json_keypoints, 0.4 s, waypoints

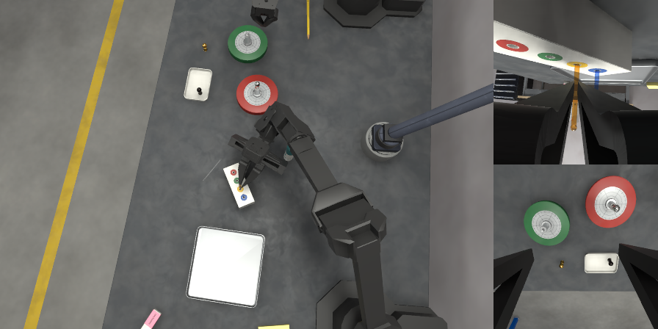R 342 -200 271, 7 -3 -100, 3 100 -3, 66. L 368 151 65, 39 77 -50, -90 44 -2, 3. Camera 332 295 884, 3 -23 -97, -100 -8 -2
{"right": {"points": [334.2, -195.6, 390.5, 340.9, -242.5, 272.1, 343.4, -156.5, 269.5]}, "left": {"points": [321.0, 58.1, 126.0, 357.6, 155.6, 65.2, 378.1, 145.5, 65.6]}}

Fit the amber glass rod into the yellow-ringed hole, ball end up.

{"right": {"points": [335.5, -195.2, 390.3, 341.6, -241.7, 271.8, 344.3, -155.8, 269.4]}, "left": {"points": [320.9, 58.2, 122.1, 350.9, 158.9, 61.0, 384.8, 142.2, 61.8]}}
